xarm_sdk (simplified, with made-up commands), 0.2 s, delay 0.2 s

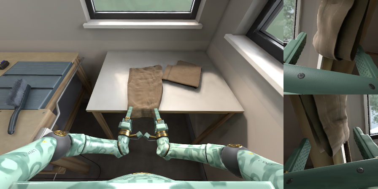R 468 -86 -15, 99 15 -4, 4 2 100, 77. L 476 66 -9, 98 -19 -2, -1 1 -100, 83. Base. Head 0 50. Camera 104 0 613, 64 0 -77, 0 -100 0
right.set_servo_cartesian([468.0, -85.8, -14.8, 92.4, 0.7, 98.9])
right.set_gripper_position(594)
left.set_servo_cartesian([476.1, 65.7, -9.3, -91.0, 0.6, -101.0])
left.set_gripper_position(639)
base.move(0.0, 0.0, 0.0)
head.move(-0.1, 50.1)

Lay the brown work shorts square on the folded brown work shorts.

right.set_servo_cartesian([468.7, -84.8, -2.5, 92.1, 0.8, 98.9])
right.set_gripper_position(262)
left.set_servo_cartesian([475.8, 64.7, 1.5, -91.3, 0.8, -101.0])
left.set_gripper_position(263)
